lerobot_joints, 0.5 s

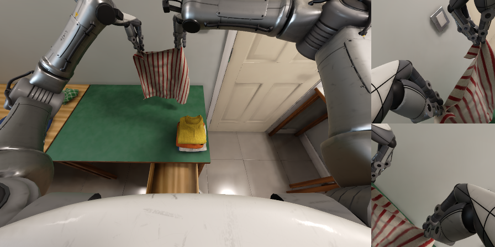R joints 93 40 -74 99 62 -69 72, 724 35 1233, 5 10 -99, 96 26 8, 0, tips 18 45 135, 26 52 135, 8 52 136, -11 51 132. L joints 59 48 -28 106 60 -87 28, 720 209 1223, 7 -4 -100, -90 42 -8, 0, tips 17 -43 135, 25 -54 136, 9 -52 136, -11 -51 131. Torso joints 811. Base. Head 0 56. Camera 129 1 1497, 55 0 -83, 0 -100 0
{"right_j1.pos": 93.1, "right_j2.pos": 39.6, "right_j3.pos": -73.7, "right_j4.pos": 98.6, "right_j5.pos": 62.1, "right_j6.pos": -68.9, "right_j7.pos": 71.8, "right_grip.pos": 0, "right_thumb_x.pos": 17.5, "right_thumb_y.pos": 44.9, "right_thumb_z.pos": 134.8, "right_index_x.pos": 25.6, "right_index_y.pos": 51.7, "right_index_z.pos": 134.9, "right_middle_x.pos": 8.5, "right_middle_y.pos": 52.1, "right_middle_z.pos": 135.7, "right_ring_x.pos": -11.3, "right_ring_y.pos": 51.0, "right_ring_z.pos": 131.5, "left_j1.pos": 59.3, "left_j2.pos": 48.1, "left_j3.pos": -27.6, "left_j4.pos": 105.9, "left_j5.pos": 59.6, "left_j6.pos": -86.8, "left_j7.pos": 28.0, "left_grip.pos": 0, "left_thumb_x.pos": 17.1, "left_thumb_y.pos": -42.7, "left_thumb_z.pos": 135.2, "left_index_x.pos": 25.2, "left_index_y.pos": -54.5, "left_index_z.pos": 135.8, "left_middle_x.pos": 8.7, "left_middle_y.pos": -52.4, "left_middle_z.pos": 135.7, "left_ring_x.pos": -11.3, "left_ring_y.pos": -51.1, "left_ring_z.pos": 131.5, "t1.pos": 811.5, "forward.pos": 0.0, "left.pos": 0.0, "turn_left.pos": 0.0, "pan.pos": 0.1, "tilt.pos": 56.1}

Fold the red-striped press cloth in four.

{"right_j1.pos": 93.2, "right_j2.pos": 39.5, "right_j3.pos": -73.7, "right_j4.pos": 98.6, "right_j5.pos": 62.1, "right_j6.pos": -68.9, "right_j7.pos": 71.8, "right_grip.pos": 0, "right_thumb_x.pos": 22.5, "right_thumb_y.pos": 83.6, "right_thumb_z.pos": 114.0, "right_index_x.pos": 18.4, "right_index_y.pos": 30.4, "right_index_z.pos": 124.5, "right_middle_x.pos": 4.9, "right_middle_y.pos": 40.0, "right_middle_z.pos": 128.9, "right_ring_x.pos": -11.3, "right_ring_y.pos": 50.9, "right_ring_z.pos": 131.5, "left_j1.pos": 59.3, "left_j2.pos": 48.1, "left_j3.pos": -27.5, "left_j4.pos": 105.9, "left_j5.pos": 59.6, "left_j6.pos": -86.8, "left_j7.pos": 28.0, "left_grip.pos": 0, "left_thumb_x.pos": 23.1, "left_thumb_y.pos": -83.6, "left_thumb_z.pos": 113.3, "left_index_x.pos": 19.2, "left_index_y.pos": -31.9, "left_index_z.pos": 125.3, "left_middle_x.pos": 5.0, "left_middle_y.pos": -40.1, "left_middle_z.pos": 129.1, "left_ring_x.pos": -11.3, "left_ring_y.pos": -51.9, "left_ring_z.pos": 131.4, "t1.pos": 811.5, "forward.pos": 0.0, "left.pos": 0.0, "turn_left.pos": 0.0, "pan.pos": 0.2, "tilt.pos": 56.1}
